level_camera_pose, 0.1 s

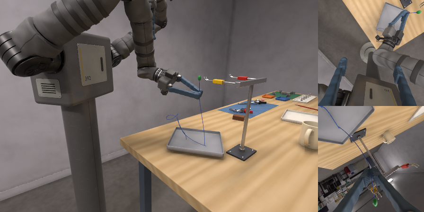R 156 137 656, 84 35 -42, 54 -40 74, 0. L -40 -95 817, 0 100 0, -10 0 -99, 124. Camera 348, 0 27 96, 100 0 0
R539534414584535458554460574000 L490476454500600500490500401124

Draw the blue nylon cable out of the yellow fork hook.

R536538413577547458563444553000
